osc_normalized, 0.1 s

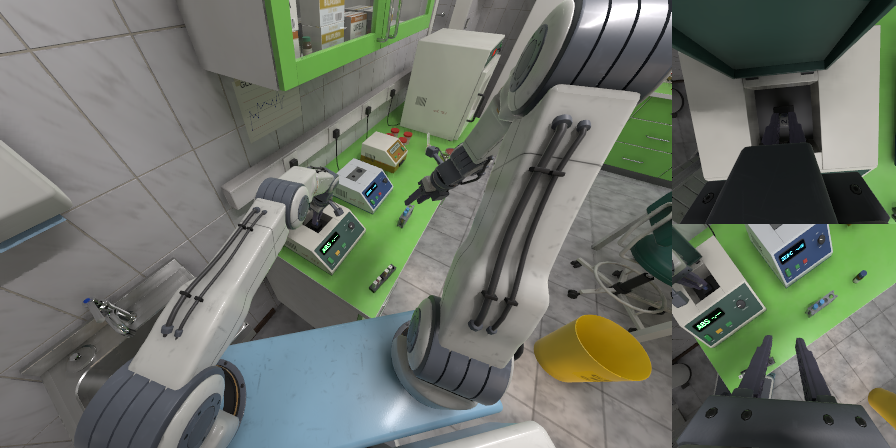R 705 -354 1136, 41 11 -90, 8 -99 -8, 34. L 848 -43 948, 19 18 -96, 70 -71 0, 12. Camera 236 -14 1634, 64 -12 -76, -18 -98 0

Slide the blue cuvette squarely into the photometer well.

[0.000, 0.000, 0.000, 0.000, 0.000, 0.000, 0.15, 0.001, 0.003, 0.000, 0.000, 0.000, 0.000, 0.36]
